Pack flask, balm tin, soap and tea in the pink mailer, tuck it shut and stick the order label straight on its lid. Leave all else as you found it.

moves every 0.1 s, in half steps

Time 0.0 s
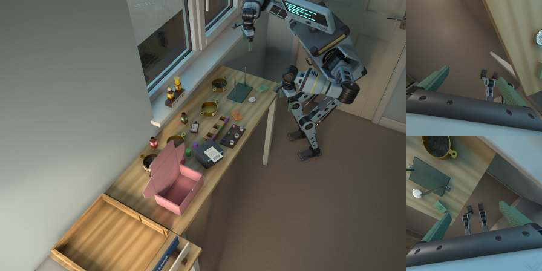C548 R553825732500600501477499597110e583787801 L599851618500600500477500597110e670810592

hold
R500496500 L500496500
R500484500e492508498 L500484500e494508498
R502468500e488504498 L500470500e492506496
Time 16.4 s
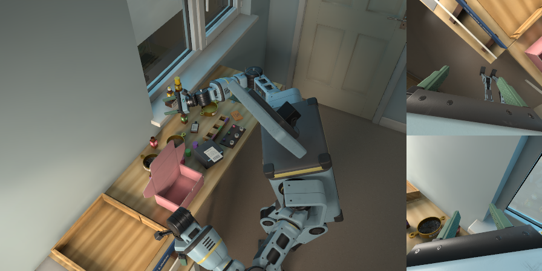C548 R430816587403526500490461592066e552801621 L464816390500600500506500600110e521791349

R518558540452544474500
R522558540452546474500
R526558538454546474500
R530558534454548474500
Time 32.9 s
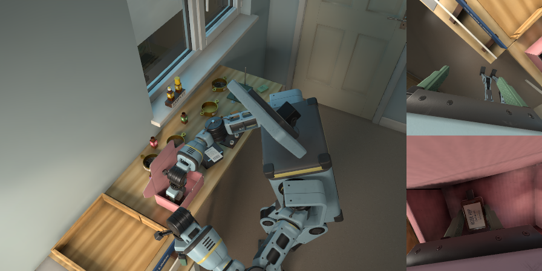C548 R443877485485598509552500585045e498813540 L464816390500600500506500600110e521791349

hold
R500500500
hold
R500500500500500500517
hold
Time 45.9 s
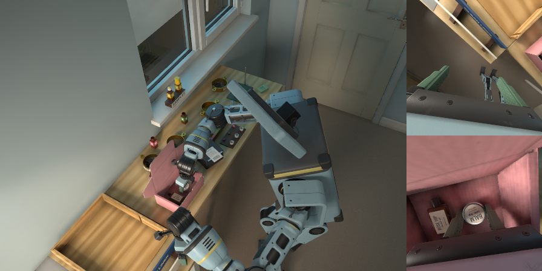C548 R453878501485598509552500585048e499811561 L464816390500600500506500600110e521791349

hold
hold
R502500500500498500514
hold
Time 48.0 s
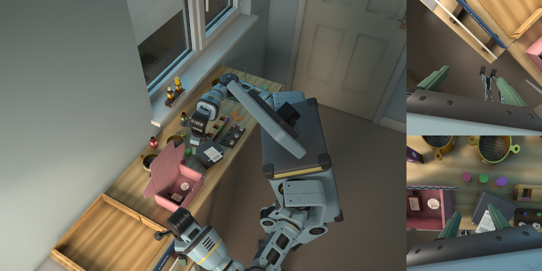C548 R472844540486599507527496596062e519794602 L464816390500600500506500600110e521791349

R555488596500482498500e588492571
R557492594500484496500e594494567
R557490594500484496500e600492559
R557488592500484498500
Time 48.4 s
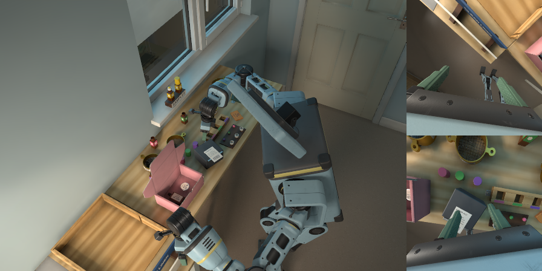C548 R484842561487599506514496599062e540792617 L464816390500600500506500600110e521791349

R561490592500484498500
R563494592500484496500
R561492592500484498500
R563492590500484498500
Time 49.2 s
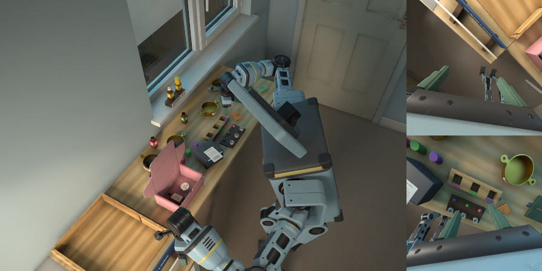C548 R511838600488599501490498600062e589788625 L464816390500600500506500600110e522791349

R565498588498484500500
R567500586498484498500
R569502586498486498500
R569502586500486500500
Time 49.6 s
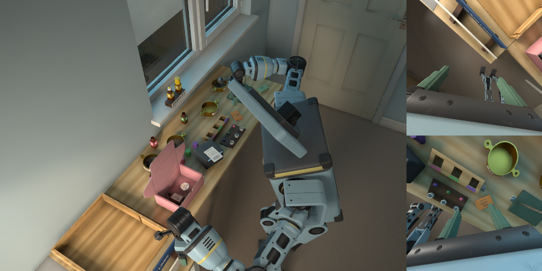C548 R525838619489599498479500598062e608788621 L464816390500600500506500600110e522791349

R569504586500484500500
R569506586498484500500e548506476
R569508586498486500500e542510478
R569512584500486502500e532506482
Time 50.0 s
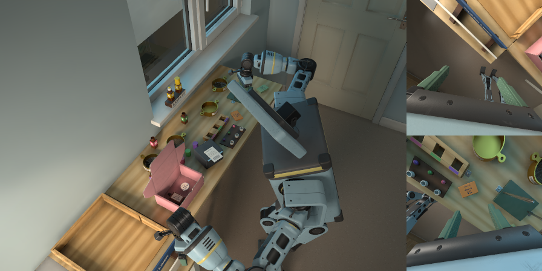C548 R540840637489599495469501595062e619789616 L464817390500600500506500600110e521791349

R569512584500486502500e524502486
R569514584500486502500e516504490
R569516584500486502500e510506494
R569518584500484502500e504506498
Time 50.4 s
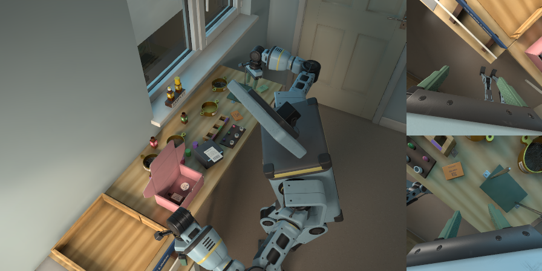C548 R554843655487599493459501591062e623790613 L464816390500600500506500600110e522791349

R569522582500484502500e494506504
R569524582500486502500e486506508
R569526582500486502500e478508514
R567528580500486502500e470510518
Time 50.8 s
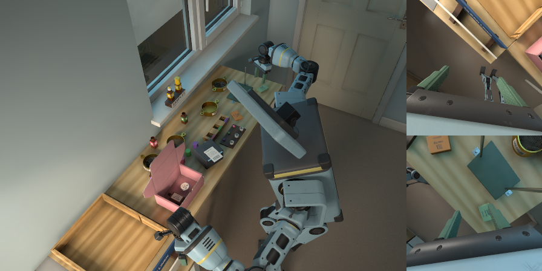C548 R570848673487599491449501586062e621791615 L464816390500600500506500600110e521791349

R565530580502486502500
R558530572502486502500
R546524558502490502500
R528516536502494500500
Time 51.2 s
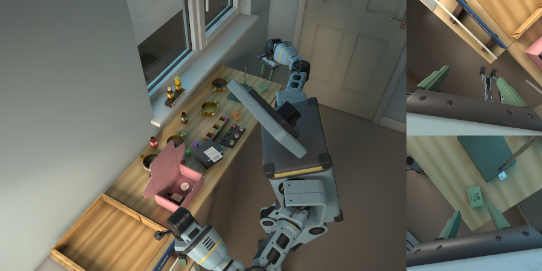C548 R582854688485598489442500581062e611793619 L464816390500600500506500600110e522791349

R512506516
hold
hold
hold
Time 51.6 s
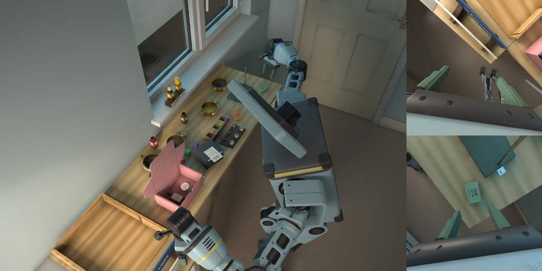C548 R584854690486598490441500581062e609794620 L464816390500600500506500600110e522791349

hold
hold
R492522496500500500496
R486544492
R480562488
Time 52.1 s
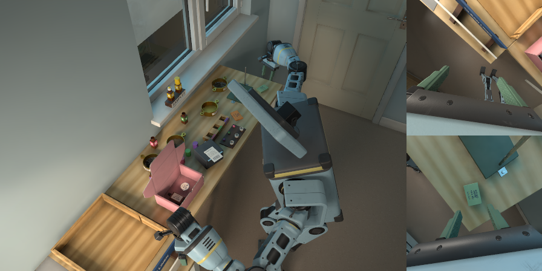C548 R582859689486599490441500581058e609795620 L464816390500600500506500600110e522791349

R476572486
R478568486
R482558488
R488548490
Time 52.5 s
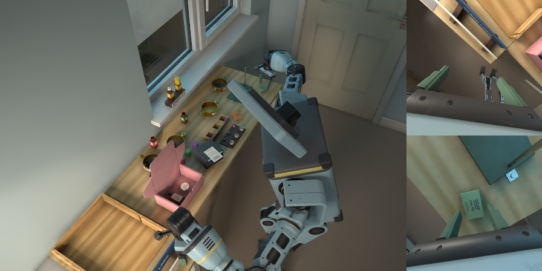C548 R578873686486599490441500581058e608800620 L464816390500600500506500600110e522791349

R492538494
R498522498
hold
hold
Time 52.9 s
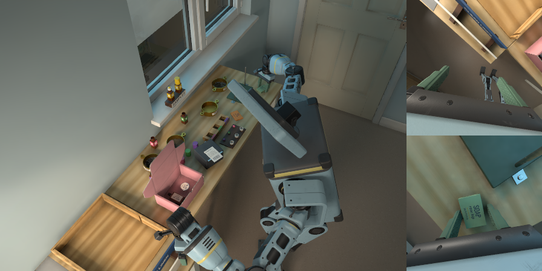C548 R577879685486599490441500581058e607802620 L464816390500600500506500600110e522791349

hold
R500500500
R500500500500502500497
hold
R500500500500500500497
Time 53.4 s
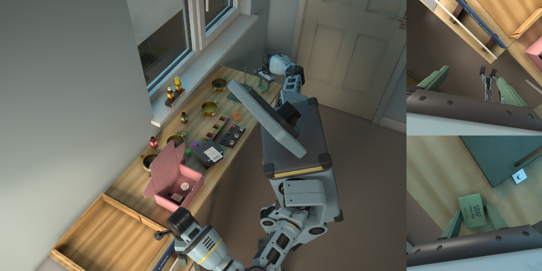C548 R577879685486599490441500581052e607802620 L464816390500600500506500600110e522791349

hold
R500500500500500500497
hold
R500500500500500500497
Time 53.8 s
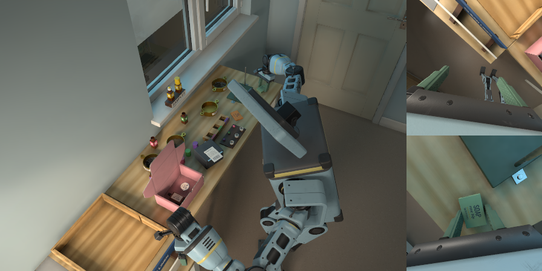C548 R577879685486599490441500581046e607802620 L464816390500600500506500600110e522791349

hold
R500500500500500500497
hold
R500500500500500500497
hold
R500496500500500500497
R500474500500500500497
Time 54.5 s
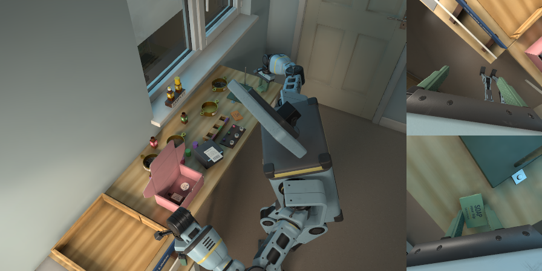C548 R577878685486599490441500581045e607802620 L464816390500600500506500600110e522791349

R500448500500500500497
R500420498500500500497
R496404494500500500497
R476414472500504500497
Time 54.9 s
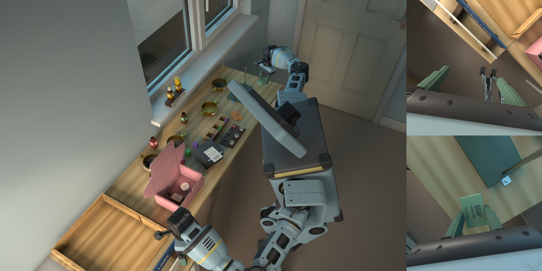C548 R576860684486599491442499581045e611796619 L464816390500600500506500600110e522791349

R452434448498508498497
R436456430498512496497e532490484
R427474422500514496497
R427482418500514498497
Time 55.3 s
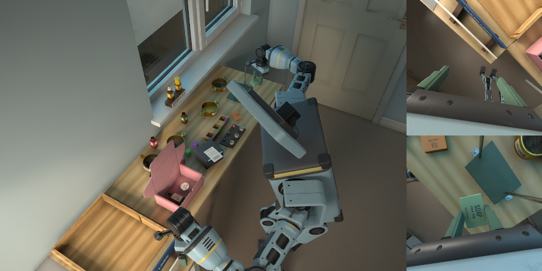C548 R562852669488599492449501586045e619792616 L464816390500600500506500600110e521791349

R429484416498514498497
R431484414498514498497
R431486412500514498497e500498500
R433488410500514498497e494500504
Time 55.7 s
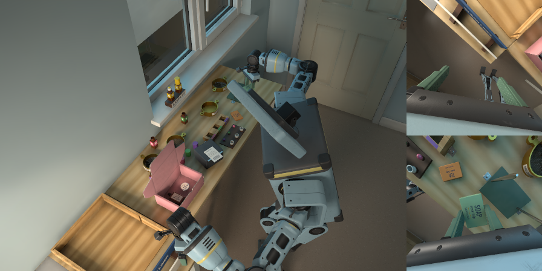C548 R548849651489599494459501591045e620790615 L464816390500600500506500600110e521791349

R433488410500514498497e486498508
R435488410500514498497e478496512
R437492408500512498497e474498514
R437490408500514498500e466498518
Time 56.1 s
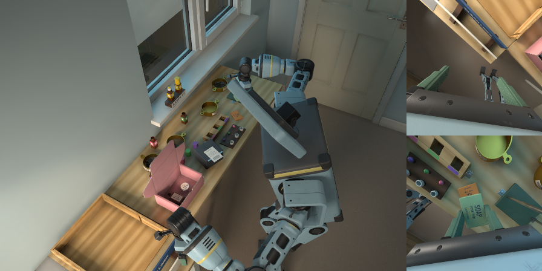C548 R534846631490599495468501595045e616790617 L464816390500600500506500600110e521791349

R439492408500514498500e458498520
R441494408500514498500e448498522
R441494406500514498500e438500524
R441492404500514500500e432500524
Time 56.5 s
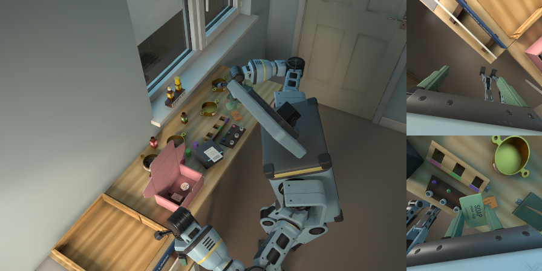C548 R521845611491600497478501597045e605790622 L464816390500600500506500600110e521791349

R443496404500514500500e420500521
R443498406502514500500
R445500404500514498500
R441492404500516502500
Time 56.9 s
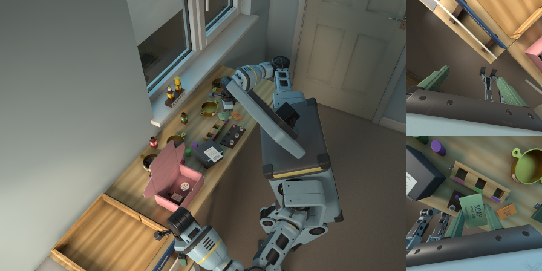C548 R509844590491600499488500599045e586790626 L464816390500600500506500600110e521791349

R445500404502516500500
R445502404502514500500e380500493
R445502404500514500500e380496483
R445500404500516500500
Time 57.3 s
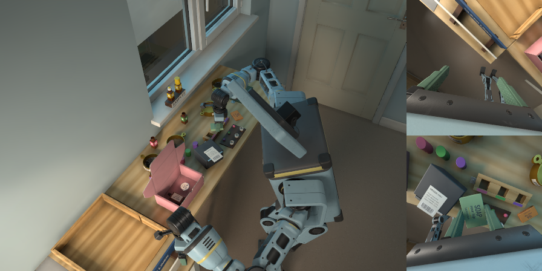C548 R498844570491600501499499600045e560790624 L464816390500600500506500600110e522791349

R447504402500516500500
R443502402502516502500
R443502404502516502500
R445504404500516502500e396500437
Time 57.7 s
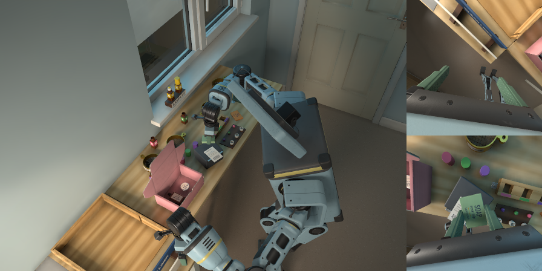C548 R486845549491600504511497599045e534791614 L464816390500600500506500600110e521791349

R445504404500516502500e404498429
R443504404500516504500e409500421
R443506404500516504500e417502417
R443508406500516502500
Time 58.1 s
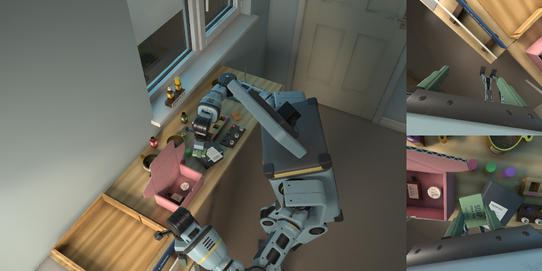C548 R474846528490599506523497597045e515791597 L464816390500600500506500600110e521791349

R441504406500516504500
R439506406500518504500
R439508406500518504500
R437508408500518506500
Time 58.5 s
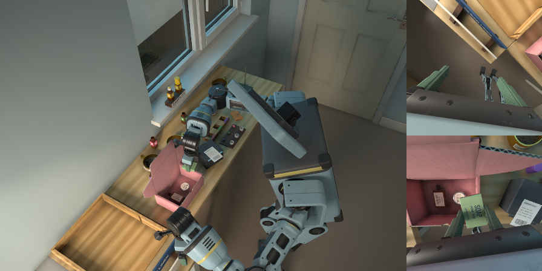C548 R461848508489599508536497593045e502793576 L464816390500600500506500600110e521791349

R435510410498518506500e463500398
R435510412498518506500e471498394
R435508416498518506500
R444508430498516506500
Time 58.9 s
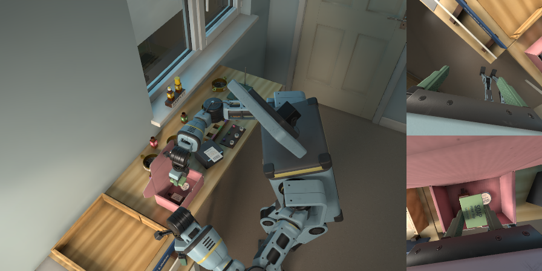C548 R448849490486599509548499588045e495793553 L464816390500600500506500600110e522791349

R458508448500512504500
R476504474
R490500494500502502500
R498500502
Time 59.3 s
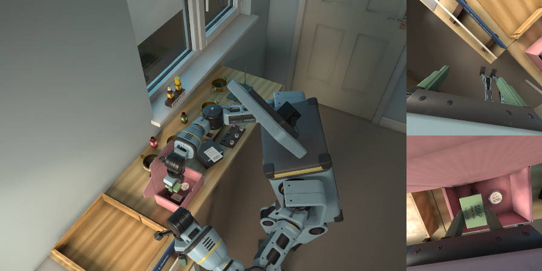C548 R443850484485598510552500585045e495794543 L464816390500600500506500600110e522791349

hold
hold
R500518500
R500538500
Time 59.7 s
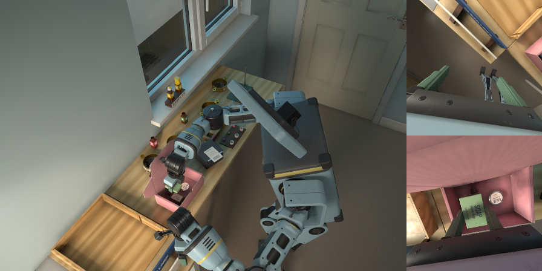C548 R443853484485598510552500585045e495795543 L464816390500600500506500600110e522791349

R498558500
R496566500500502500500
R498566502e502530494
R498560500e504524496
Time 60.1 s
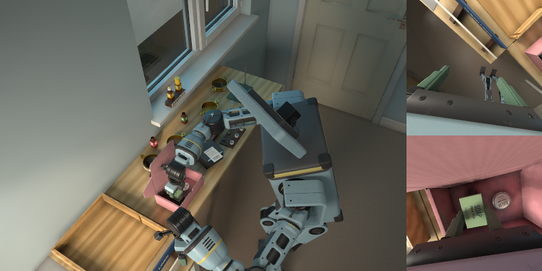C548 R443866485485598510553499585045e495802541 L464816390500600500506500600110e521791349

R498550500
R500538500
R500522500
R500508500
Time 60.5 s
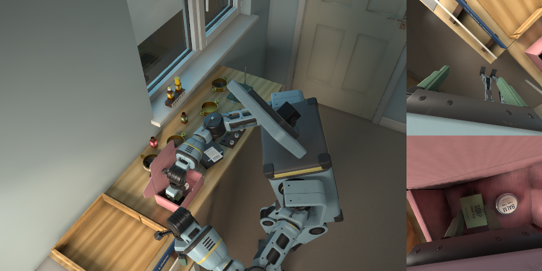C548 R442873485485598510553499585045e496806540 L464816390500600500506500600110e521791349

R500500500
hold
R500500500498500500518
hold
hold
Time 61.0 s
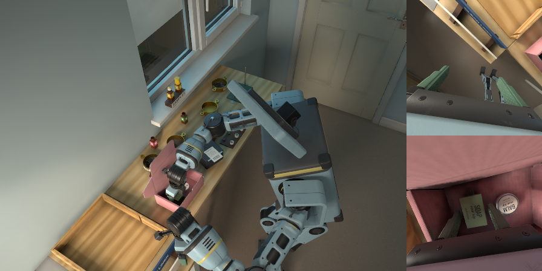C548 R443873485485598509553500585063e496806541 L464816390500600500506500600110e521791349

hold
R500496500
R500476500
R500448500
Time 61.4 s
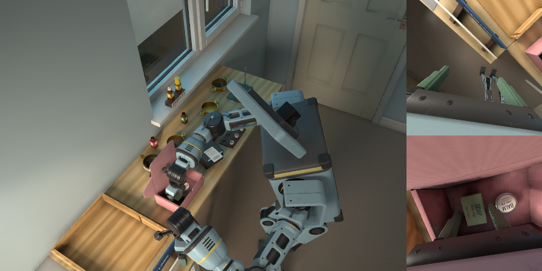C548 R442870485485598509553500585063e496805541 L464816390500600500506500600110e521791349

R500420500
R504406504e494448512
R514410520502502500500e496446530
R526426540502506498500
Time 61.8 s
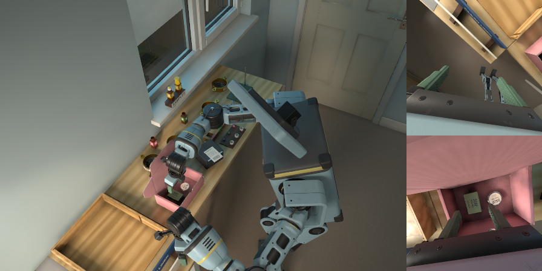C548 R445851487485598510554500584063e495795545 L464816390500600500506500600110e522791349

R540460568502508496500
R551486586500510496500
R559502594500510496500
R559504594500510496500e529500602
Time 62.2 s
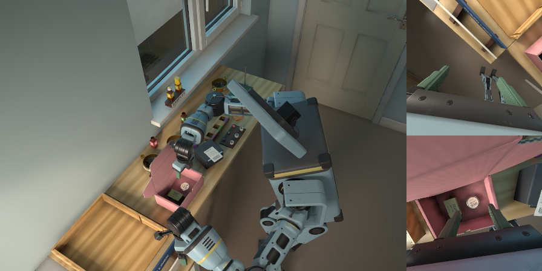C548 R455848505488599510559499581063e498793565 L464816390500600500506500600110e522791349

R559504594500510496500e535496598
R559504594500510496500
R559504594500510496500
R561504594500512496500
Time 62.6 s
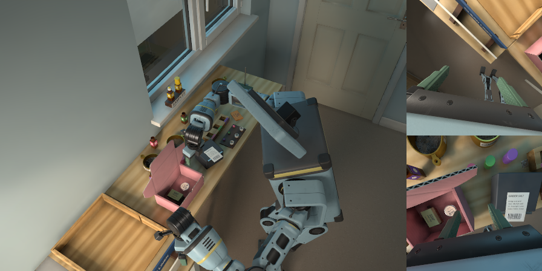C548 R468848525491599511565498576063e506793585 L464816390500600500506500600110e521791349

R561504594500512496500
R559502594500510496500e569496582
R559502592500510496500e575492578
R559502592498510496500
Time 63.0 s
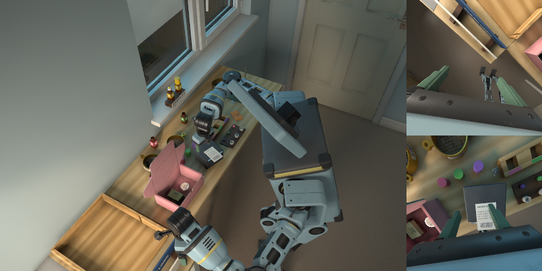C548 R481849545494599511571497570063e521793603 L464816390500600500506500600110e522791349

R559504592498510496500
R559502592498510498500
R559504592498512498500
R561504592498512498500
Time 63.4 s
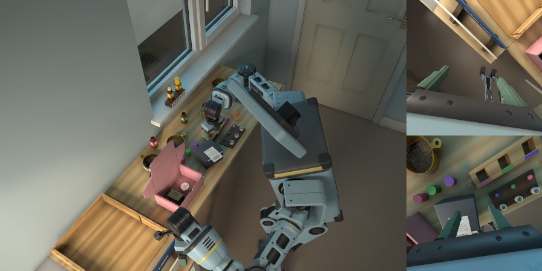C548 R493850565496600509576497564063e542793618 L464816390500600500506500600110e522791349

R559504590498510498500
R559504590498510498500
R561504592498512496500
R561504590496512498500
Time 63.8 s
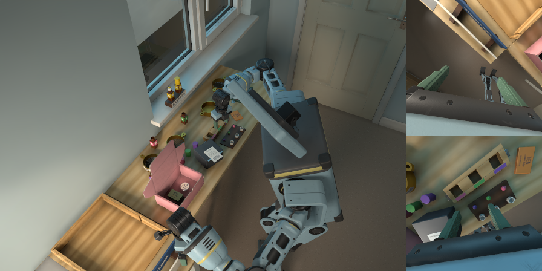C548 R506850584498600507581497558063e566792625 L464816390500600500506500600110e522791349

R561504590496512498500
R561506590496512498500
R559506590496512498500e604494493
R561508588496512498500
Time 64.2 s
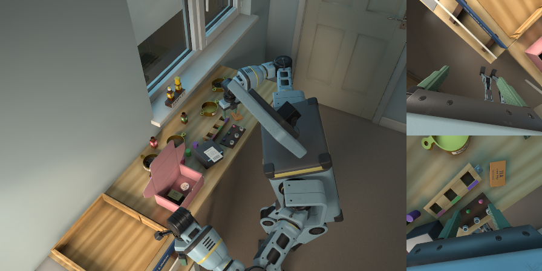C548 R519852604499600504586499551063e590789625 L464816390500600500506500600110e522791349

R559508588496512500500
R559508584496512500500
R548506570496510500500
R536506552498508500500
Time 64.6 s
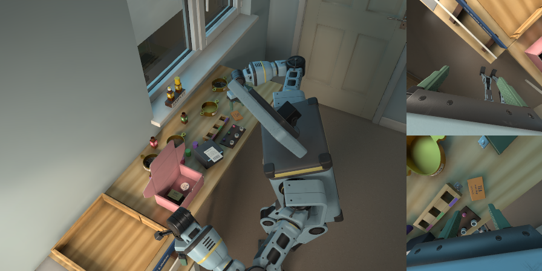C548 R530853620499600500590500544063e606788621 L464816390500600500506500600110e522791349

R518504530
R506502510500502498500
R500500500
hold
